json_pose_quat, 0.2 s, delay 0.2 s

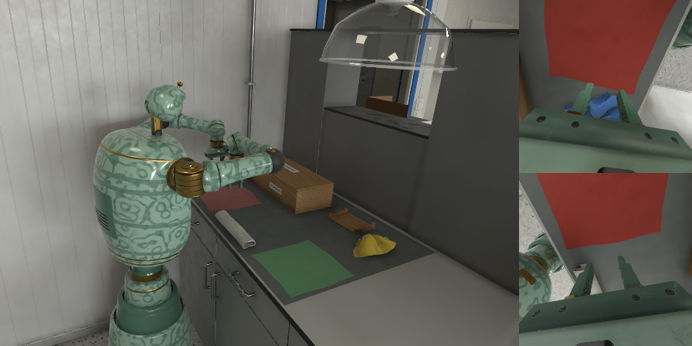R 427 -30 1017, -1 -1 -100, 97 -26 -1, 43. L 480 186 1020, 0 -1 -100, -97 26 0, 43. Base. Camera -532 -1219 1644, 64 69 -34, 74 -67 5
{"right": {"position": [0.427, -0.030, 1.017], "rotation": [0.001, -0.793, -0.609, 0.009], "gripper": 0.043}, "left": {"position": [0.480, 0.186, 1.020], "rotation": [0.001, 0.610, -0.792, 0.004], "gripper": 0.043}, "base": [0.000, 0.000, 0.000]}

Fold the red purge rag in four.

{"right": {"position": [0.446, -0.005, 0.971], "rotation": [0.001, -0.800, -0.600, 0.005]}, "left": {"position": [0.509, 0.203, 0.974], "rotation": [0.002, 0.603, -0.798, 0.004]}}
